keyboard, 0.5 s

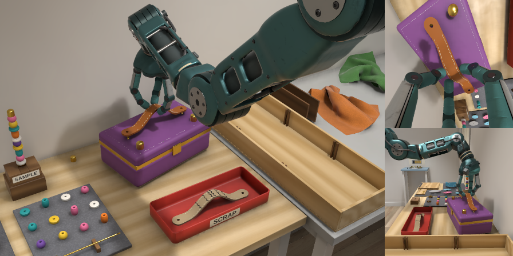R -78 598 997, -7 100 2, -25 0 -97, 23, tips 0 -15 153, 26 15 154, -13 7 152. Base. Camera 754, 2 56 83, 100 -3 0

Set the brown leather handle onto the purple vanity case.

> f14 x7 thumb 0 2 -1 index -1 -1 -1
